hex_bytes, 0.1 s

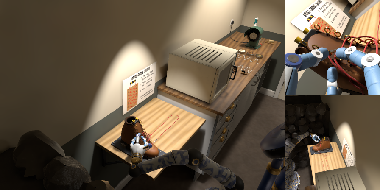R 32 1070 1170, 8 -7 99, 17 98 5, 25, tips 0 -16 147, 13 7 146, -26 15 147. Base. Camera 2038, 3 54 84, 100 -5 0

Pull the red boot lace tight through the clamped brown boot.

80A80080E800800800D2F800800800800800800800800800800800800
